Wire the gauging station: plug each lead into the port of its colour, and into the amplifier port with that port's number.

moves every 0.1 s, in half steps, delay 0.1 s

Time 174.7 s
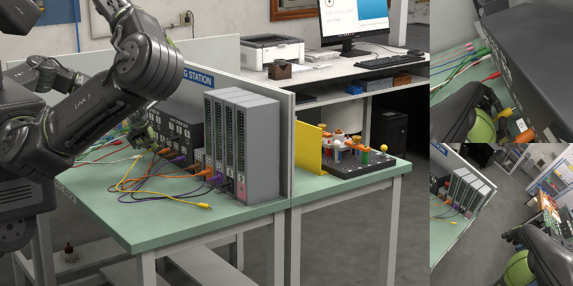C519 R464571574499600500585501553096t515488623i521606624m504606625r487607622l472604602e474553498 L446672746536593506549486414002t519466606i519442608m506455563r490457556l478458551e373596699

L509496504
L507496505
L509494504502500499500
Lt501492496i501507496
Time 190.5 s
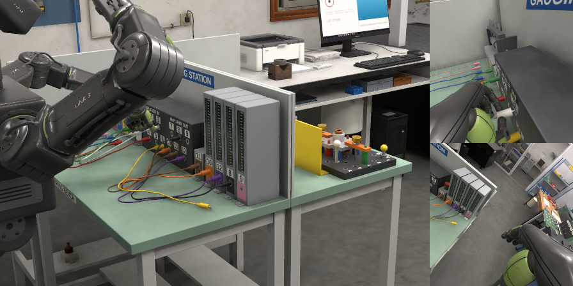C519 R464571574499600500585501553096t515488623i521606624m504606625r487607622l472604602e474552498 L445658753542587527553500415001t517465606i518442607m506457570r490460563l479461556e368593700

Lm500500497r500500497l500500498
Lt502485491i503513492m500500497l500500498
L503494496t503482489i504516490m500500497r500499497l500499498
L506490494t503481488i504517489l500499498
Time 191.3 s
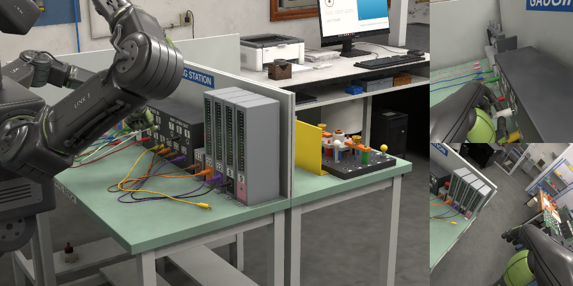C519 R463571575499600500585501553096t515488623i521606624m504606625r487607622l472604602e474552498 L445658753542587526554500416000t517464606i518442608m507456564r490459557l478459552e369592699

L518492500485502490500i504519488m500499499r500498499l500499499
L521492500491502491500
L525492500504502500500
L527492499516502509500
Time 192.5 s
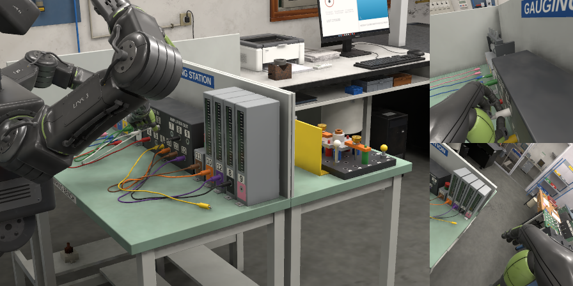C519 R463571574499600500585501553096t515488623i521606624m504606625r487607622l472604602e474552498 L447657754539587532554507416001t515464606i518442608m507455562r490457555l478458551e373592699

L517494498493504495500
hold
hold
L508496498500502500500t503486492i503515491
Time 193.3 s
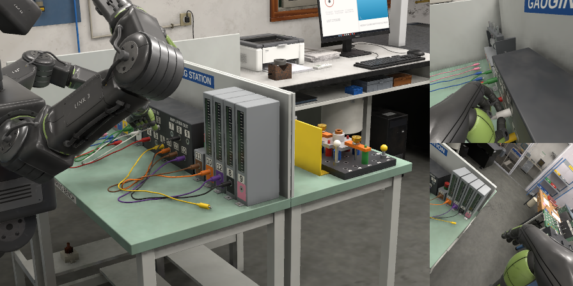C519 R464571574499600500585501553096t515488623i521606624m504606625r487607622l472604602e474552498 L447657753541587528555501416003t515466606i518440609m507455562r490457555l478458551e371592699

L473472480500502500500i500498500
L448468467500504500500i500498499m500500501r500501501l500500501
L432476457499506498500t501500500m500501505r500502504l501502503
L435486460499506498500m500502507l501502505
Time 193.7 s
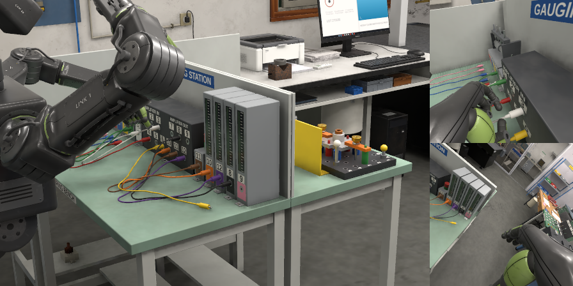C519 R464571574499600500585501553096t515488623i521606624m504606625r487607622l472604602e474552498 L441653750542587527553501415007t515468606i518438608m507455563r490457556l478458551e363590700

L451496467500506500500t502500500m500502508r500501507l501503504
L476500481i500501500m500500506r500501505l500501505
Lm500500504r500500504
L499498498r500500502
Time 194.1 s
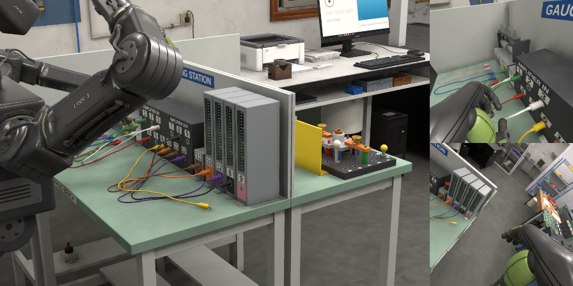C519 R463571574499600500585501553096t515488623i521606624m504606625r487607622l472604602e474552498 L430651743543586525550501413007t517468606i518437608m507457572r490459563l478461557e349590700

Lr500500502l501500502
hold
B500505500
B500513500
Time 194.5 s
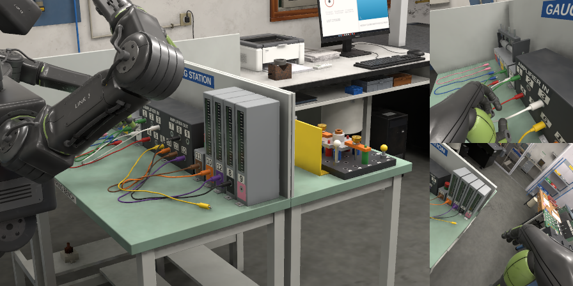C519 R464571574499600500585501553096t515488623i521606624m504606625r487607622l472604602e474552498 L430651743543587525550501413006t518468606i518438608m507457573r490459566l479461560e349590700

L498498501 B500523499
B500533499
B500541500
B500548500
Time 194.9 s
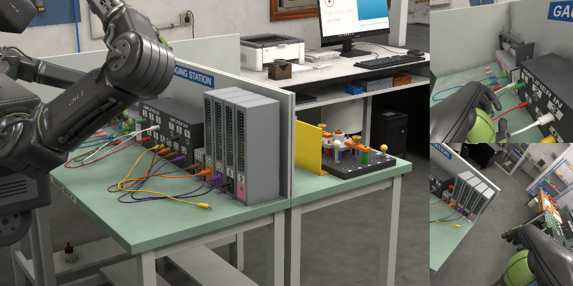C519 R458571583499600500585501553096t515488623i521606624m504606625r487607622l472604602e469552506 L425651752543587526550501413006t518468606i518438608m507457573r490459566l479461560e345590708

B500553499
B500557499
B500559499
B500561499
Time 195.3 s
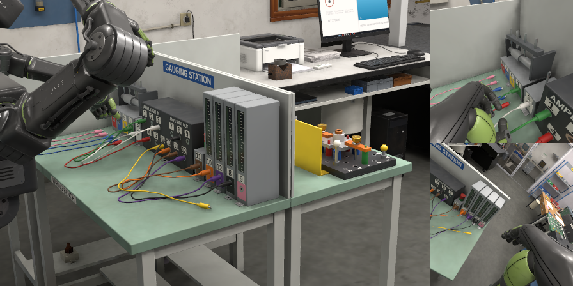C519 R445571603499600500585501553096t515488623i521606624m504606625r487607622l472604602e457552524 L412651772543587525550501413006t518468606i518438608m507457573r490459566l479461560e333590726

B500560499
B500557500
B500554500
L500496496500500500500 B500548499
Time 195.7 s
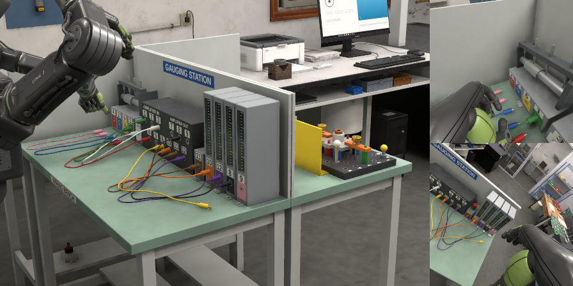C519 R433571623499600500585501553096t515488623i521606624m504606625r487607622l472604602e443552546 L401651792543587525549500413006t518468606i518438608m507457573r490459566l479461560e319590749

Lm500500501 B500542499
B500534499
B500526500
B500517500
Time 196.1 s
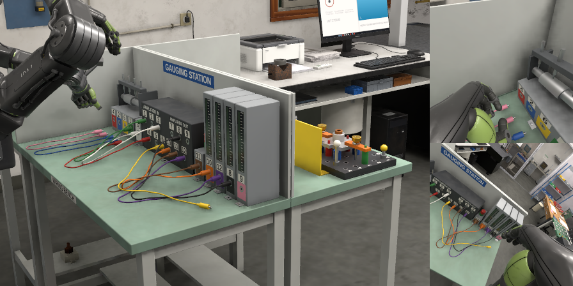C519 R422571640499600500585501552096t515488623i521606624m504606625r487607622l472604602e433553561 L390651809544587525549500413006t518468606i518438608m507457574r490459566l479461560e310590765

Lt500501500
hold
hold
hold
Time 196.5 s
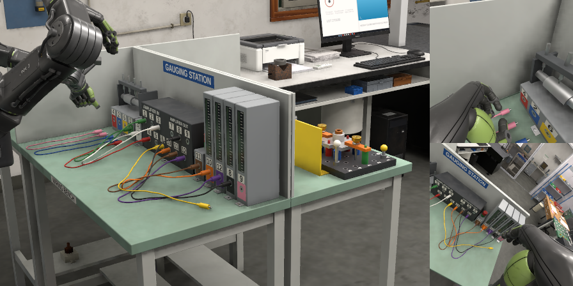C519 R421571642499600500585501552096t515488623i521606624m504606625r487607622l472604602e431553565 L389651811543587525549500413007t518469606i518438608m507457574r490459566l479461560e308590768

L496500502
hold
hold
hold
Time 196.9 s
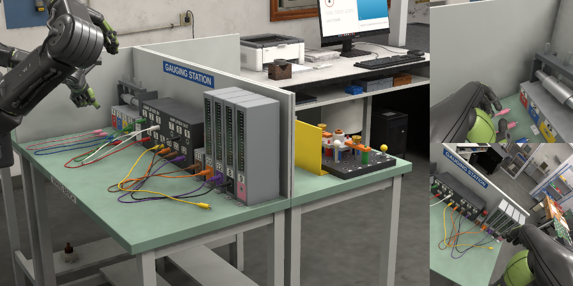C519 R421571642499600500585501552096t515488623i521606624m504606625r487607622l472604602e431552565 L389651811543587525549500413007t518469606i518438608m507457574r490459566l479461560e308590768

hold
L503520489
L506548481500502500500
L507572476500504500500
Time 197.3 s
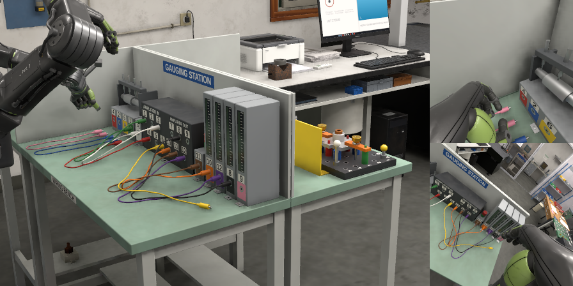C519 R421571642499600500585501552096t515488623i521606624m504606625r487607622l472604602e431552565 L390655810543587525549500413007t518469606i518438608m507457574r490459566l479461560e308591768

L511580474
L510568476500502500500
L506548481500502500500
L502522490
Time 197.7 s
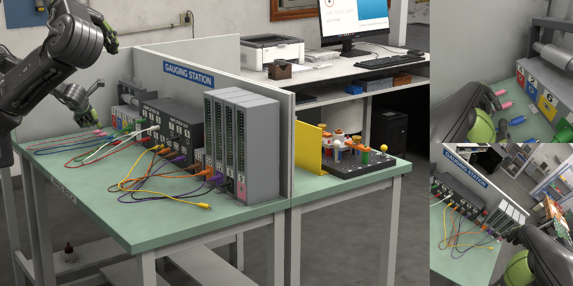C519 R421571642499600500585501552096t515488623i521606624m504606625r487607622l472604602e431552565 L392670805544587524547500412007t518469606i518438608m507457574r490459566l479461560e314596769

L500506496
hold
hold
L515508508
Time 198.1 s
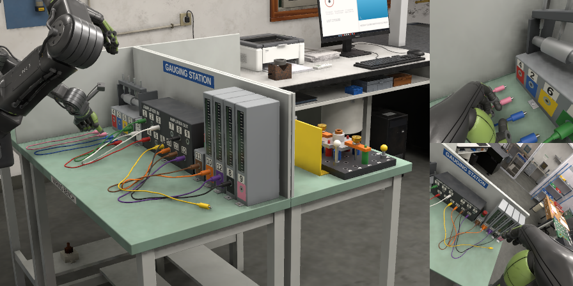C519 R421571642499600500585501552096t515488623i521606624m504606625r487607622l472604602e431552565 L392672804544587524547500412007t518469606i518438608m507457574r490459566l479461560e315597769

L532518517
L530524518e542508498
L520524512e530506497
L509524504
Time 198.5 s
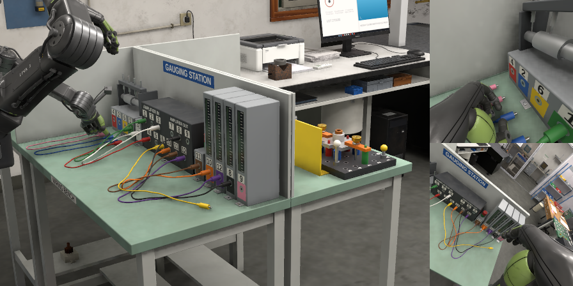C519 R421571642499600500585501552096t515488623i521606624m504606625r487607622l472604602e431553565 L397677808544587524547500412007t518469606i518438608m507457574r490459566l479461560e321599768

L502520499
L499514498
hold
hold
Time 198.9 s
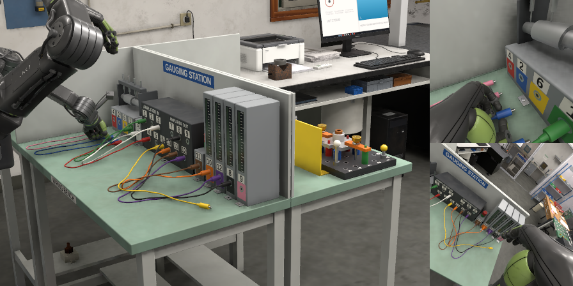C519 R421571642499600500585501552096t515488623i521606624m504606625r487607622l472604602e431553565 L398682808544587524547500412007t518469606i518438608m507457574r490459566l479461560e325601768

hold
Lt500495500i501505500
L499496498
Li500505500
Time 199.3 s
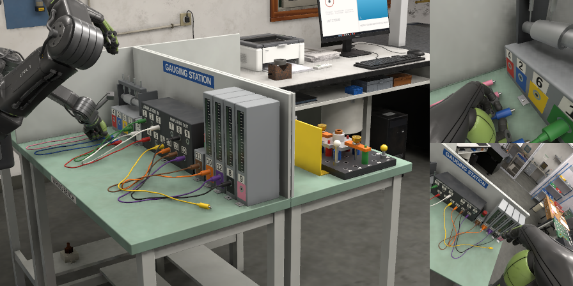C519 R421571642499600500585501552096t515488623i521606624m504606625r487607622l472604602e431553565 L398682808544587524547500412005t518468606i518439608m507457574r490459566l479461560e325601768

Lt500500499i500502498
Lt501495497i501507496m500500498r500500498l500500498
Lt501490494i502511493m500500497r500500497l500500497
Lt501488494i502511494m500500497
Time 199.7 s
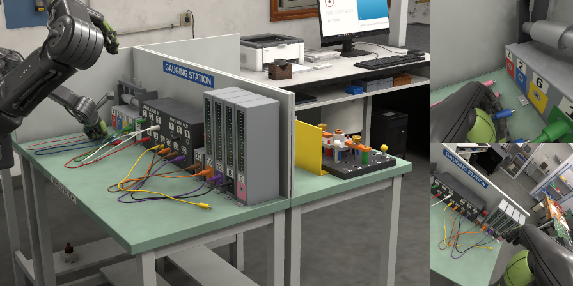C519 R421571642499600500585501552096t515488623i521606624m504606625r487607622l472604602e431553565 L398681808544587524547500412002t518466606i518442607m507457574r490459565l479461559e325601768

Lt501487494i502512494m500500497r500500497l501500497
L499496498m500500497r500500497
L499488498m500500497l501499498
L497478499m500500497r500500497l500500498
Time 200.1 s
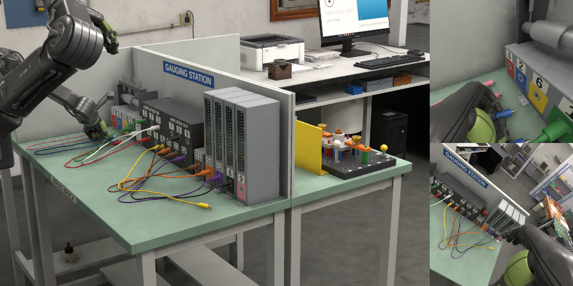C519 R421571642499600500585501552096t515488623i521606624m504606625r487607622l472604602e431553565 L398681808544587524547500412001t518465606i518442608m507457569r491460561l479461555e325601768

L493462499500498500500
L488450504498496501500m500500497r499499497l500500498
L485452526497494504500
L485464549497492504500
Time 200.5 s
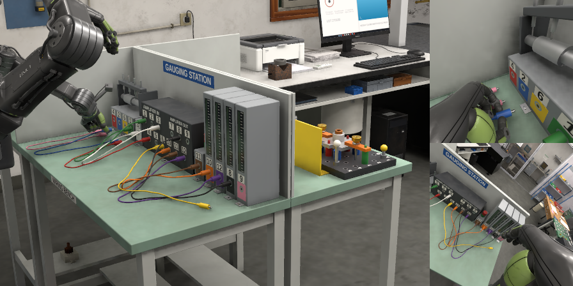C519 R421571642499600500585501552096t515488623i521606624m504606625r487607622l472604602e431553565 L397673809543587524549500413001t518465606i518442608m507457566r490459558l479460553e321598768

L501486549499492503500m500499498r500499499l500499499
L520504533499494503500
L519508515
L506500503m500499499r500499499l500499499
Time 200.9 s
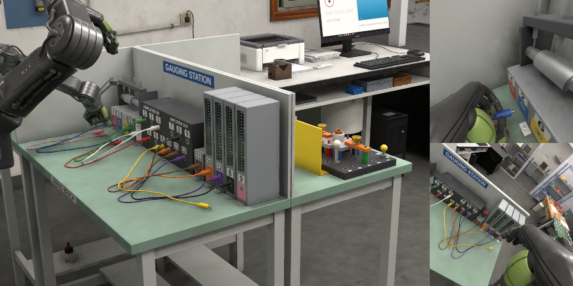C519 R421571642499600500585501552096t515488623i521606624m504606625r487607622l472604602e431553565 L398672818540589524553500415001t518465606i518442608m507456563r490458557l478459552e324597768

hold
hold
hold
hold
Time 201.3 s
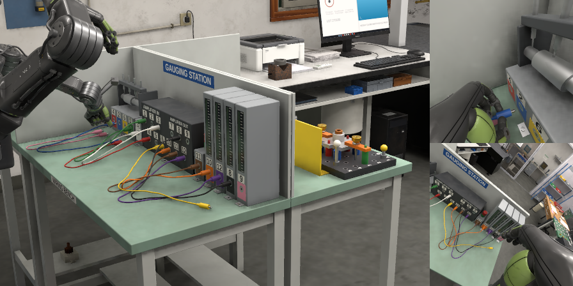C519 R421571642499600500585501552096t515488623i521606624m504606625r487607622l472604602e431553565 L398672819540588525553500415002t518465606i518442608m507455563r490457556l478458551e326598768

L507498505503498496500
L514498509504494495500
L514498509
L511496508
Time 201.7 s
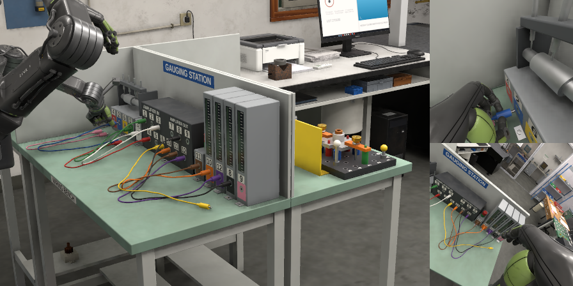C519 R421571642499600500585501552096t515488623i521606624m504606625r487607622l472604602e431553565 L400672820541587527555500417002t518465606i518442608m507455563r490457556l478458551e327598768

L509496504
L510496502
L509496500
hold
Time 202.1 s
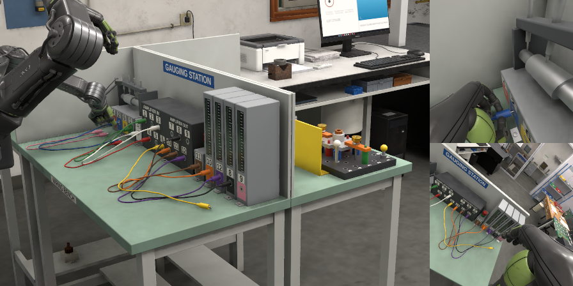C519 R421571642499600500585501552096t515488623i521606624m504606625r487607622l472604602e431553565 L401672821540587527556500417002t517465606i518442608m507455563r490457556l478458551e330599767

hold
hold
L508496498
L512496498t504483490i504517489
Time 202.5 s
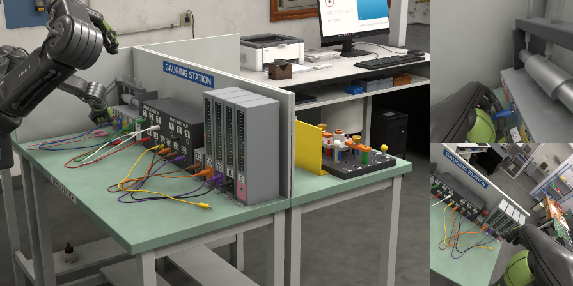C519 R421571642499600500585501552096t515488623i521606624m504606625r487607622l472604602e431553565 L402672821541587527556500417002t517465606i518442608m507455563r490457556l478458551e330599767

L515496499t504482489i504518488
L517494498
L521494500
L523494501
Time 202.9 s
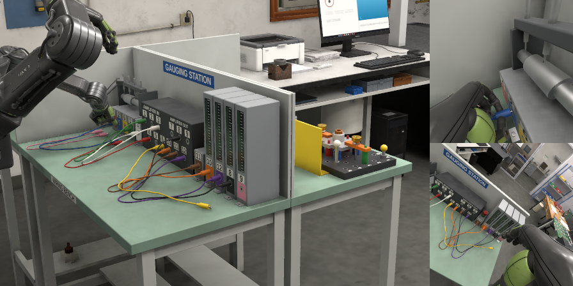C519 R421571642499600500585501552096t515488623i521606624m504606625r487607622l472604602e431553565 L402672821540587528556500417001t517464606i518442608m507455563r490457556l478458551e331599767

L524494503
L524494503
hold
L520494499
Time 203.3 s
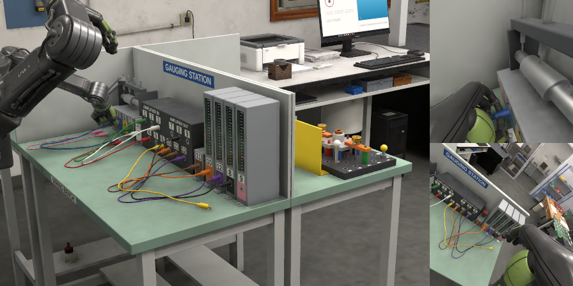C519 R421571642499600500585501552096t515488623i521606624m504606625r487607622l472604602e431553565 L403672822540587528556500417001t516464605i518442608m507455563r490457556l478458551e333600767

hold
hold
L511496499t502491495i502510494
L501498497500500500500t500501500i500501500
L501498497t500502500i500498500
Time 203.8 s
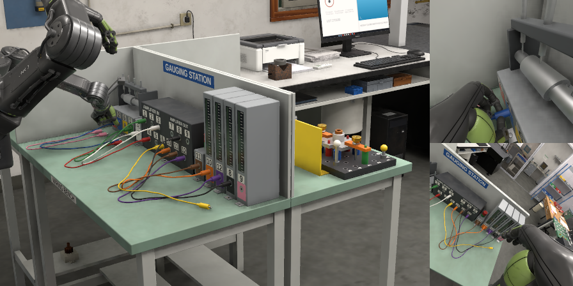C519 R420570642499600500585501552096t515488623i521606624m504606625r487607622l472604602e431553565 L403672822540587528556500417001t516464605i518442608m507455563r490457556l478458551e333600767

L501496497t500504502i500497500
L493486490t500503501i500498500
L479474482500502500500t500501500e474480507
L473468467e462472505
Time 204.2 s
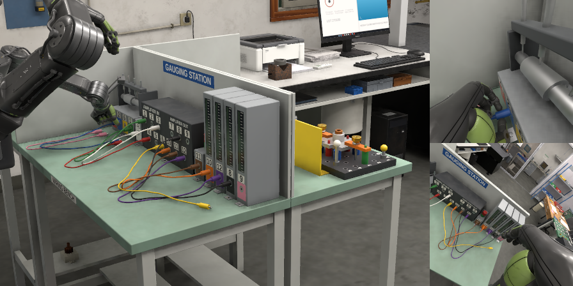C519 R422571642499600500585501552096t515488623i521606624m504606625r487607622l472604602e431553565 L403671821540587527556500417007t516468606i518438608m507455563r490457556l478458551e332599767

L476468451500502500500i499499499m500501502r500501502l500501501
L487476437t501500500i500499500m500501506r500501504l500501504
L499482430498502501500t501501500i500499500l500501503
L506488426498502501500m500500506r500501506l501501505
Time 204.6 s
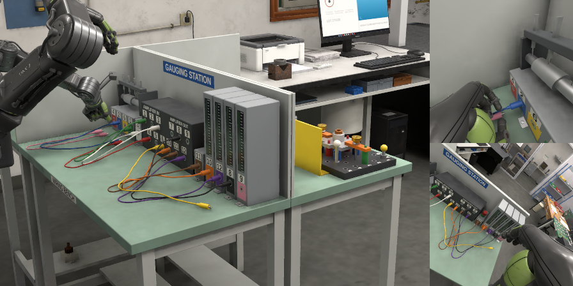C519 R421571642499600500585501552096t515488623i521606624m504606625r487607622l472604602e431552565 L399665810541587527555500416006t516468606i518437608m507456567r490458559l478460553e324594768

L507488428500502500500m500500506
L506488440500502500500r500501505l500500503
L503490455r500500502l500500502
L502494474r500500502
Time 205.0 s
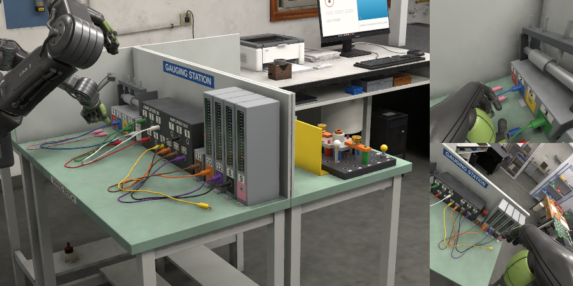C519 R421571642499600500585501552096t515488623i521606624m504606625r487607622l472604602e431552565 L400663797541588526554500416007t517469606i518437608m507456573r490460565l478460558e324593768

hold
L499498498l501500501
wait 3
Lt504498502i500498501m499500502
Lt524487503i498481509m499500515r500501505l500501501
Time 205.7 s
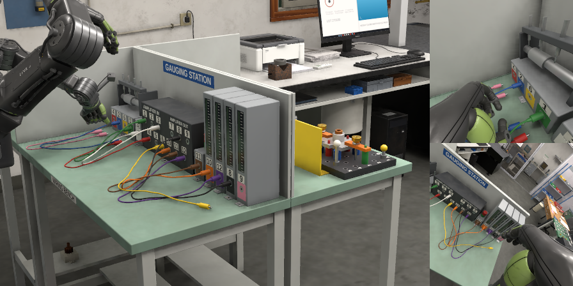C519 R421571642499600500585501552096t515488623i521606624m504606625r487607622l472604602e431552565 L400663795540588526554500416007t517469606i518437608m507456574r490460566l479460559e325593768

Lt542470496i500450507m497471546r498491534l499500516
Lt542455482i507431491m497418543r494449553l492480540
Lt522448470i507448484m499400512r493405530l482437537
Lt498455469i508475485m501427484r495413499l481424511
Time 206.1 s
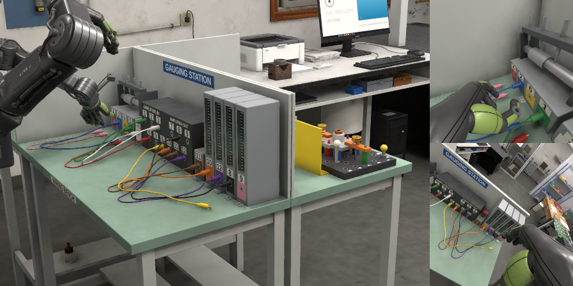C519 R421571642499600500585501552096t515488623i521606624m504606625r487607622l472604602e431552565 L400663795540588526554500416021t559441604i518386616m503425623r488448605l479459580e325593768

Lt490473480i505491492l486444487
Lt494490491i502499500m500493495l496478486
Lt498506505i494521517m500520513r500506504l498496496
Lt494522513i490554528m499568516r502543516l503520511
